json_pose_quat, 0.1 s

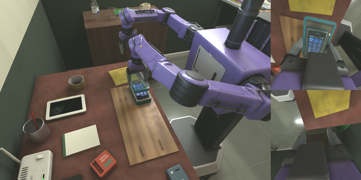R 411 -396 106, -2 -1 -100, 100 8 -2, 75. L 415 -134 79, 0 0 -100, -100 -9 0, 83. Base. Camera 577 484 643, -17 -69 -71, -97 23 1
{"right": {"position": [0.411, -0.396, 0.106], "rotation": [0.005, -0.677, -0.736, 0.009], "gripper": 0.075}, "left": {"position": [0.415, -0.134, 0.079], "rotation": [0.001, -0.737, 0.675, -0.001], "gripper": 0.083}, "base": [0.000, 0.000, 0.000]}

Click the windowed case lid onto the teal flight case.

{"right": {"position": [0.411, -0.395, 0.107]}, "left": {"position": [0.413, -0.111, 0.070], "rotation": [0.001, -0.735, 0.679, -0.005], "gripper": 0.072}}
